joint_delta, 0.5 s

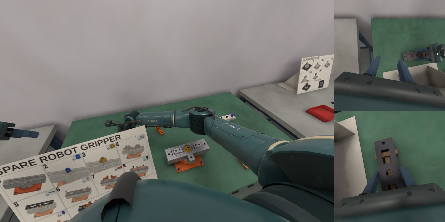R joints 63 3 -89 61 -92 48 -38, 486 140 880, 1 56 -83, 100 -1 0, 56. L joints 100 85 -97 114 -94 63 13, 467 375 1104, 47 -15 -87, -30 -95 1, 48. Torso joints 491. Base. Head -17 43. Camera 109 -24 1424, 70 -22 -68, -29 -96 0

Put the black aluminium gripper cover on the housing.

R518518504534500513521490 L500500500501500500501500
